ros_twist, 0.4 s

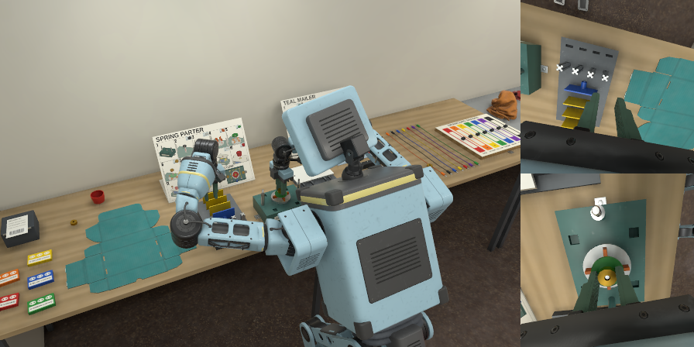R 480 87 913, 0 -1 -100, -99 -11 1, 26. L 446 402 1010, -1 1 -100, 1 100 1, 25. Base. Camera -766 738 2002, 74 -33 -58, -42 -91 -1

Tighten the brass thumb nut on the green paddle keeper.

right_twist: {linear: {x: 0.000, y: -0.001, z: 0.000}, angular: {x: 0.01, y: 0.01, z: 2.06}}
right_gripper: {position: 0.041}
left_twist: {linear: {x: 0.000, y: 0.000, z: 0.000}, angular: {x: 0.00, y: 0.00, z: 0.00}}
left_gripper: {position: 0.025}
cmd_vel: {linear: {x: 0.000, y: 0.000}, angular: {z: 0.000}}
